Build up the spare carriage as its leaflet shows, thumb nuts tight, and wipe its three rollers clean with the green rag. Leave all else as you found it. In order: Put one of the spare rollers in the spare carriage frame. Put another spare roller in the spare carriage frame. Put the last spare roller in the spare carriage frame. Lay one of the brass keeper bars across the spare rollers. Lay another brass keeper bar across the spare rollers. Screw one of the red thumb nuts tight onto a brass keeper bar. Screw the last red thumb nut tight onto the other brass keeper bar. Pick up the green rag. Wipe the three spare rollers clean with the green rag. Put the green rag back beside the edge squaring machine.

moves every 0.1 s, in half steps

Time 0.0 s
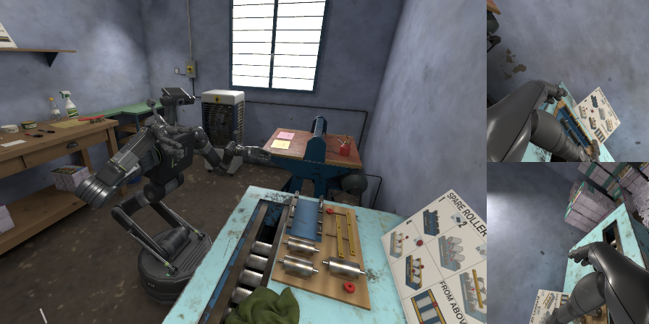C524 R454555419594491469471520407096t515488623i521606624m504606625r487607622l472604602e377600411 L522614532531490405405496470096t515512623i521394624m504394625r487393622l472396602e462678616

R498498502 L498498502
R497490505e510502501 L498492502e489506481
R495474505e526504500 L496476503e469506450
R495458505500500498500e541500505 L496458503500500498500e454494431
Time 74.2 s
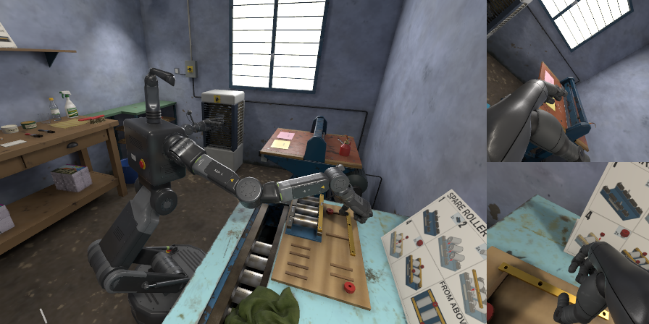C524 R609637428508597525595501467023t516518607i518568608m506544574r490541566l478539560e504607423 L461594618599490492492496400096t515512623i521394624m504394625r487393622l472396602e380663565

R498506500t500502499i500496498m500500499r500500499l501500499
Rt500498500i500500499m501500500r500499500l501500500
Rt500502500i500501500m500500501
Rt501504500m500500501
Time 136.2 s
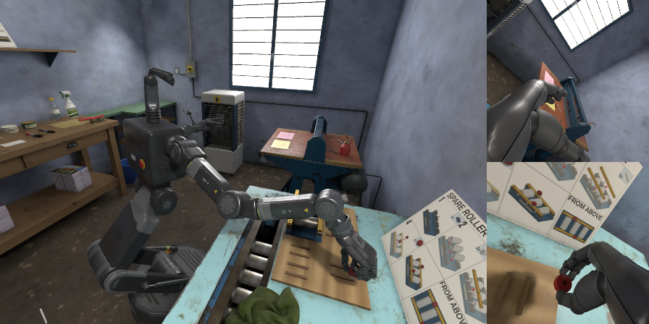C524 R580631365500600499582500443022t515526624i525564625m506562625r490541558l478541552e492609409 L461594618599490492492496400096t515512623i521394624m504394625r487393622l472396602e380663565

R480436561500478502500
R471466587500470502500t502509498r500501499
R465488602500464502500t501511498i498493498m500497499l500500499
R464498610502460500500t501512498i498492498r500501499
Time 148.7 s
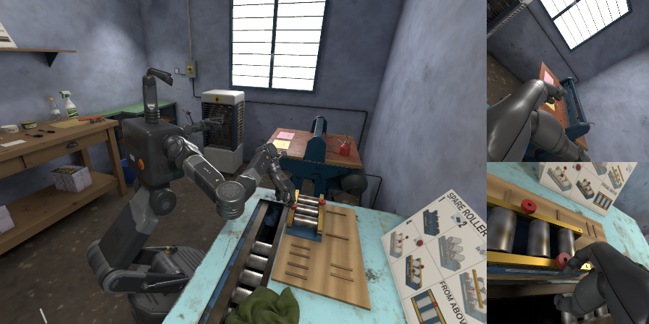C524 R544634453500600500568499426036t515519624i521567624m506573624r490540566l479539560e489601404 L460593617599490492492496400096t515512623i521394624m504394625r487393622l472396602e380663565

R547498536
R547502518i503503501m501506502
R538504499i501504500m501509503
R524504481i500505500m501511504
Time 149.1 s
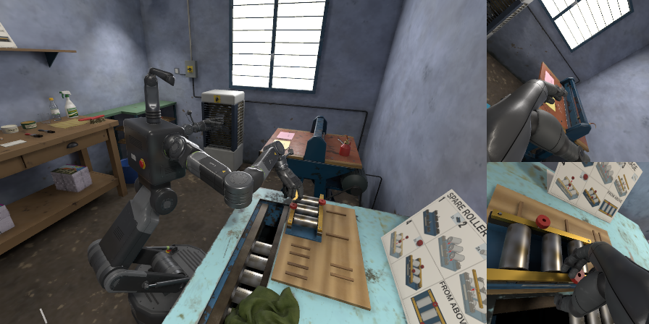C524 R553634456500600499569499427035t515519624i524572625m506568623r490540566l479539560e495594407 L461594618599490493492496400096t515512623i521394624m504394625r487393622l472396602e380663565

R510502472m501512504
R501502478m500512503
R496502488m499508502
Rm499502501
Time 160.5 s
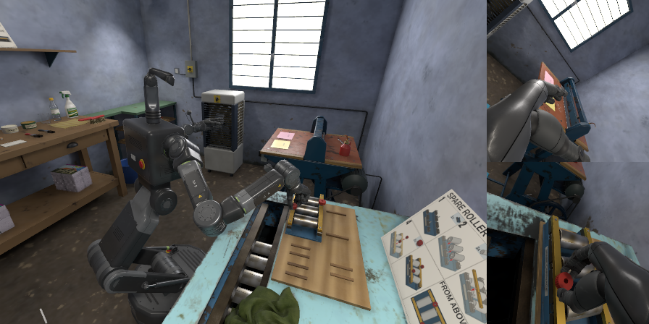C524 R553636446499600499579501561019t514530624i523566625m505563624r490541557l479541552e472615398 L461593618599490492492496400096t515512623i521394624m504394625r487393622l472396602e380663565

R500498502500606500500
R501498504500606498500r499501499l500501499
R501498504500608498500
R503498504500606500500
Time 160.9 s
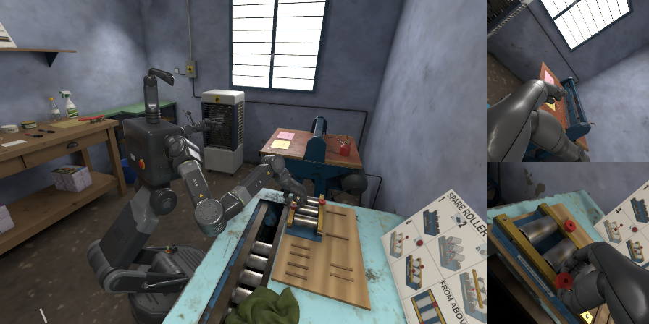C524 R553636446500600500599500489019t514530624i523565625m505563624r490542556l478542551e473615398 L461593618599490492492496400096t515512623i521394624m504394625r487393622l472396602e380663565

R502498502498606500500e565448517
R502498502498606500500
R502498502498606500500
R502498502498606502500
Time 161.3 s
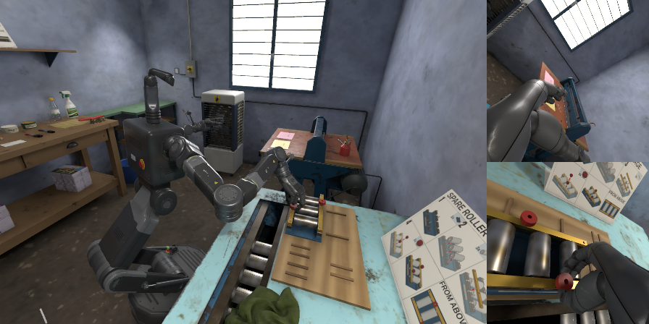C524 R553636446500600501565500424019t512530624i523565625m505563624r490542556l478542551e487604403 L461593618599490492492496400096t515512623i521394624m504394625r487393622l472396602e380663565

R502498500498598502500
R502496500498562500500t508532486r500501500
R502496500498524500500
hold
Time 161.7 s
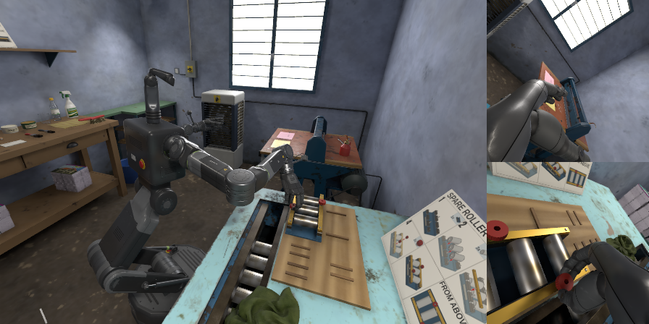C524 R553636446500600500533500406019t512529624i523564625m505563624r490543556l478542551e496592409 L461594618599490492492496400096t515512623i521394624m504394625r487393622l472396602e380663565

hold
R500498502500500500500
hold
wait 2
R500498502500500500500
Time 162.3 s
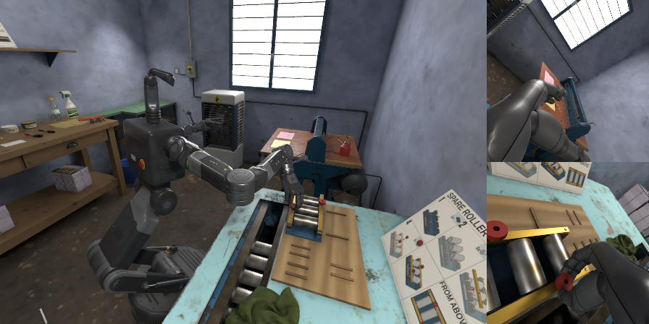C524 R553636446501600500533500406019t513530624i523565625m505563624r490543556l478542551e496592409 L461593618599490492492496400096t515512623i521394624m504394625r487393622l472396602e380663565

hold
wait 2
R500498502t508530488i498485495m500488495
Rt504514496i499493498m500494498
Rt499500500i500501500m500500501
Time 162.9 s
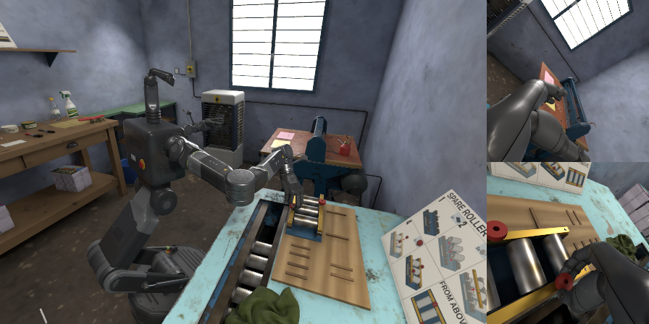C524 R553636446501600500533500406019t514530624i523565625m505563625r490543556l478542551e496592409 L461593618599490492492496400096t515512623i521394624m504394625r487393622l472396602e380663565

Rt499499500m500501500
Rt500499500i500501500m500502500
Rt500499500i500502500
Rt500497500i500504500m500504500
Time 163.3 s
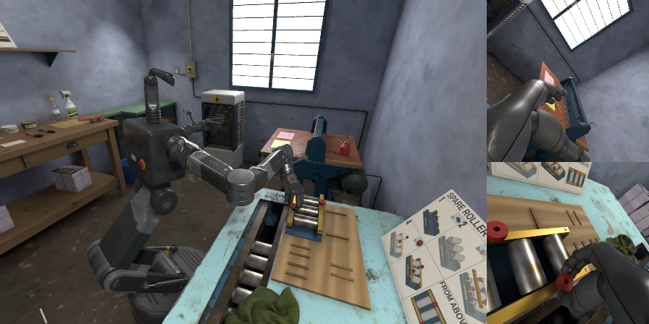C524 R553636447501600500533500406025t512527624i524568625m505566625r490543556l478542551e496592409 L461594618599490492492496400096t515512623i521394624m504394625r487393622l472396602e380663565

Rt502494500i500505500m500506500r500498503l501498502
Rt502495500i500503500m501506500r500497504l500499503
Rt502498500i500501500m501503500r500498506l501498506
Rm501500500l500499504
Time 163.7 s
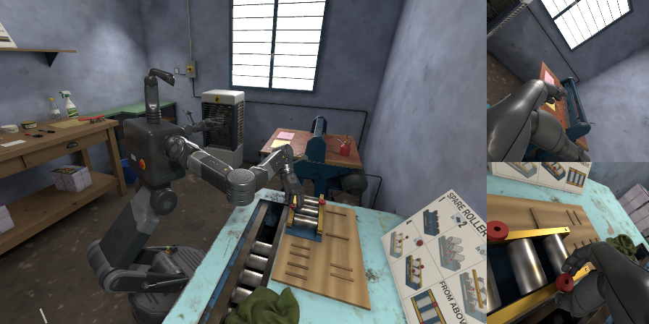C524 R553636447501600500533500406035t515522624i524572625m506572625r490540561l479540556e496592409 L461594618599490492492496400096t515512623i521394624m504394625r487393622l472396602e380663565

Rl500500502
R498498502500498500500r500500502l500500502
R500498500500468502500r500500502
R500498500500428502500r500500502
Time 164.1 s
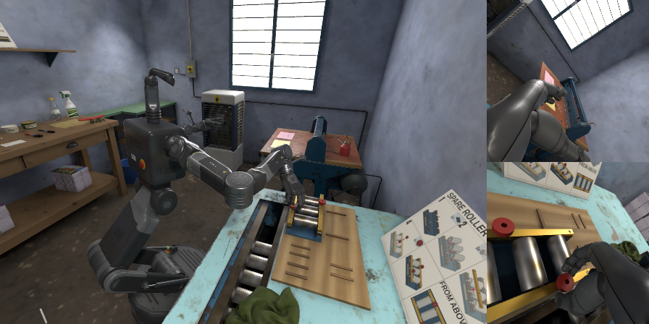C524 R553636447499600500548501412034t515522624i524572625m506571625r490540564l478539558e495594408 L461594618599490492492496400096t515512623i521394624m504394625r487393622l472396602e380663565

R500498498500404500500r500500502l501500501e432588461
R498496498500396498500
R498496498498394500500l500500501
R498498500500396500500e430554475
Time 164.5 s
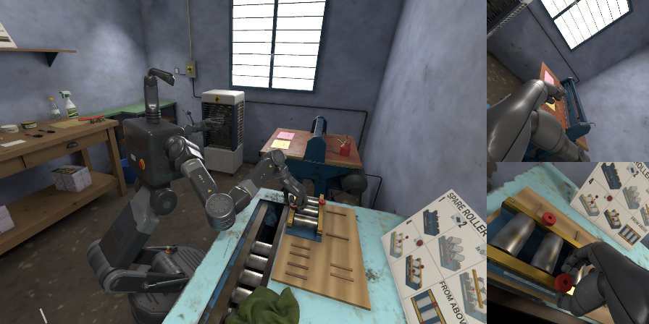C524 R553635446499600500595501467034t515522624i524571625m506571625r490540566l479539559e481611401 L461593618599490492492496400096t515512623i521394624m504394625r487393622l472396602e380663565

R500498502500394500500
R500498502500394498500
R500498502502394498500
R498500502502394500500
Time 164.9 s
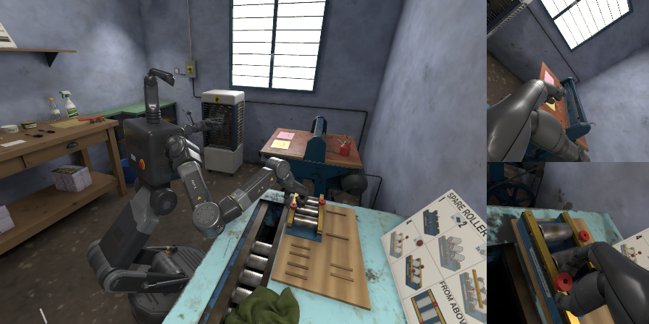C524 R553636446500600499591501541034t515522624i524571625m506571625r490540566l478539559e471618398 L461593618599490492492496400096t515512623i521394624m504394625r487393622l472396602e380663565

R500498502502394500500
R501496504502394500500
R501496504500424500500
R501498504500466500500
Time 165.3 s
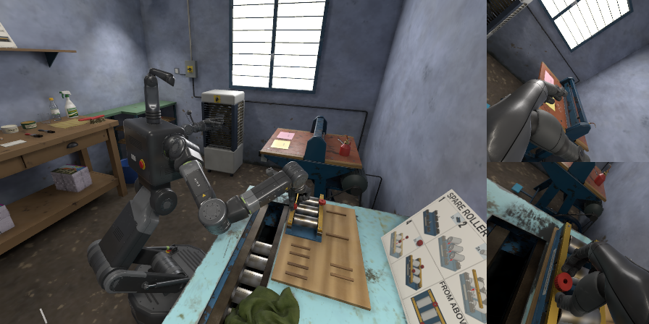C524 R553636446500600500550500586034t515522624i524571625m506571625r490540566l478539559e476615399 L461593618599490492492496400096t515512623i521394624m504394625r487393622l472396602e380663565

R498498502
R498498502500500500500
Rt500506500i500494500m500494500
Rt500511500i500489500m500489500
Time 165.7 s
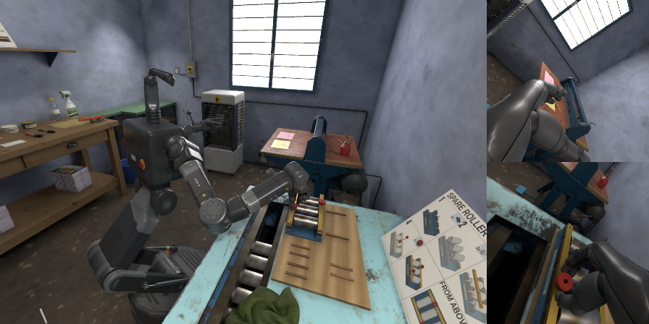C524 R553636446500600500549500587028t515525624i524568625m507568625r490540566l478539559e477615400 L461593618599490492492496400096t515512623i521394624m504394625r487393622l472396602e380663565

Rt501505499i500498499m500498499
R498498502t502516495i499493497m499494497r500500498l501500498
Rt503528489i498487495m499489494r500500497
Rt504532487i498484495m499486494l501500497
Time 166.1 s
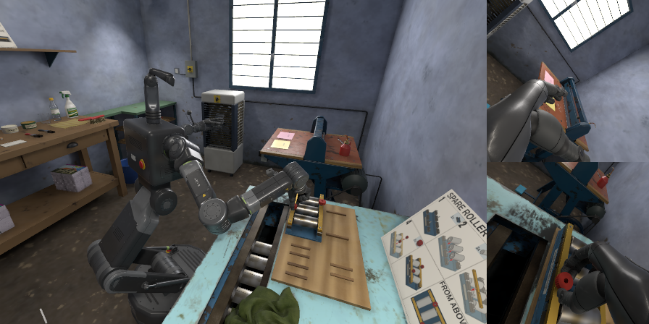C524 R553636446500600500550500587020t514530623i524566624m506564624r490540563l479539557e476615400 L461593618599490492492496400096t515512623i521394624m504394625r487393622l472396602e380663565

Ri498484495r500500497
Ri498483495m500486495r500500497l501500498
Rl500500498
Rt505531487i497484495r500500497l500500498
hold
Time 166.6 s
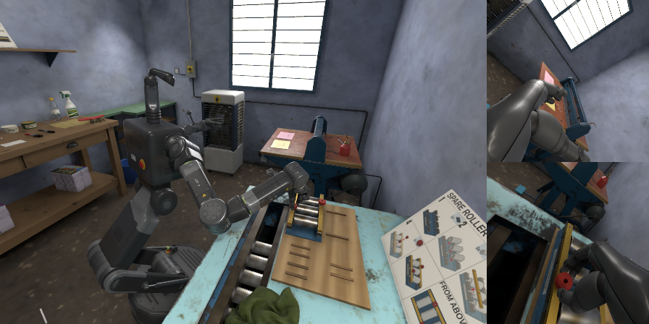C524 R553636446500600500550500587020t514530623i524565625m506563624r490540560l479540554e477615400 L461593618599490492492496400096t515512623i521394624m504394625r487393622l472396602e380663565

R498498502500530500500m499487494r500501497l500501498
R498498502498572500500e468512488
R498498502498598500500
R498498502500604500500r500501498l500501498
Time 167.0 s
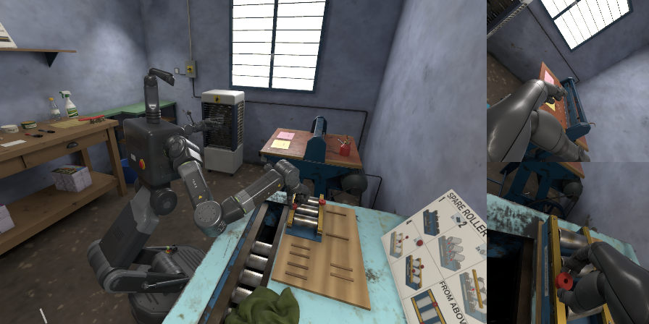C524 R553636446499600499580501560020t514530624i523565625m506563624r490541558l478541552e472616398 L461593618599490492492496400096t515512623i521394624m504394625r487393622l472396602e380663565

R500498502500606498500
R501498504498606498500
R501498504498606500500r499502499
R503498504500606500500e558454514
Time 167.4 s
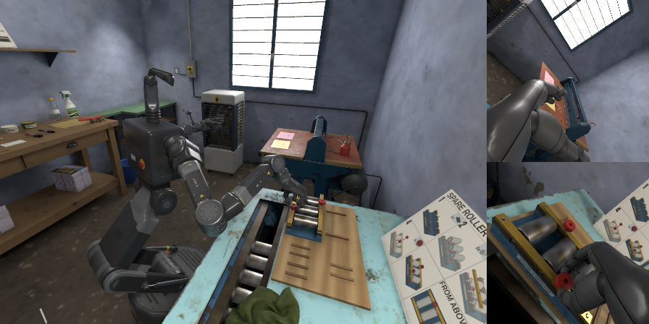C524 R553636446499600500599501488020t514530624i523565625m506563624r490542556l478541551e475615399 L461593618599490492492496400096t515512623i521394624m504394625r487393622l472396602e380663565

R503496504500608500500
R503496504498608500500
R502498502498608500500
R502496502496606501500e577400544
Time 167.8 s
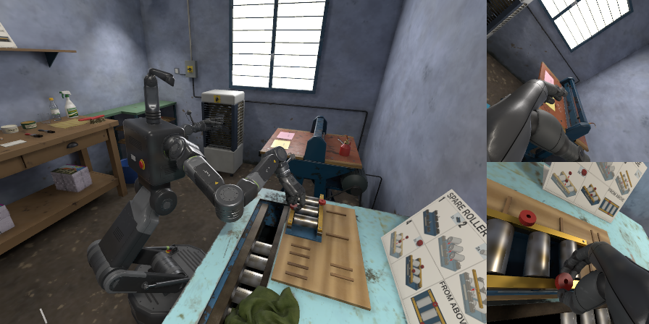C524 R553636446500600501564501423019t513529624i523565625m506563624r490543556l478541551e489602404 L461593618599490492492496400096t515512623i521394624m504394625r487393622l472396602e380663565

R502496502496578501500
R502496500
R502496500500510500500
hold
